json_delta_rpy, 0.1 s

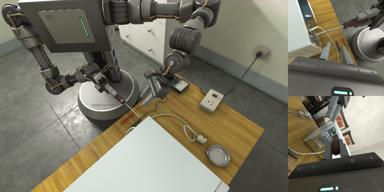R 420 237 254, 73 69 -1, 17 -16 97, 22. L 454 367 267, 21 -60 -77, -97 -24 -8, 35. Camera 821 407 801, -58 -6 -81, -3 100 -6

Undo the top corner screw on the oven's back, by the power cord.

{"right": {"position": {"x": 0.9, "y": 0.6, "z": -0.2}, "grip": 0.11}}
